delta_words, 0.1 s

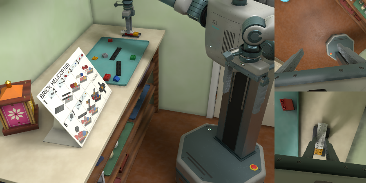R -101 919 1985, 0 100 0, 30 0 95, 31. L 331 651 809, 0 100 0, -51 0 86, 128. Base. Camera 1757, -3 60 80, 100 5 0

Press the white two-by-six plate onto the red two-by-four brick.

R up 2 tipaway 0 close 31 L right 0 tipaway 0 B500500500
